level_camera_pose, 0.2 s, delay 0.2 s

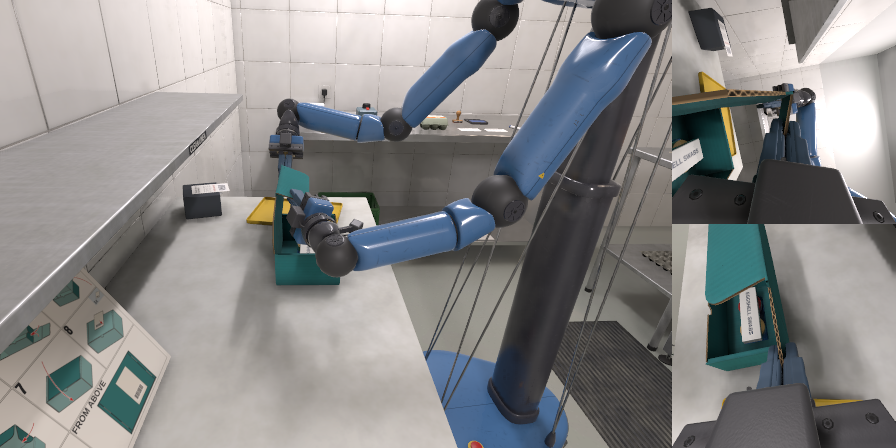R -133 361 1054, 0 66 -75, -100 -2 -1, 6. L -78 326 814, -41 -13 90, 35 -94 2, 6. Base. Camera 1387, 1 43 90, 100 -3 0
R467590513500566425400498499006 L481581453459487590535406502006 B500500500

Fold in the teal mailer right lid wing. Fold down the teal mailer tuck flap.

R467590513500566425400498499000 L481581454458490590527404502040
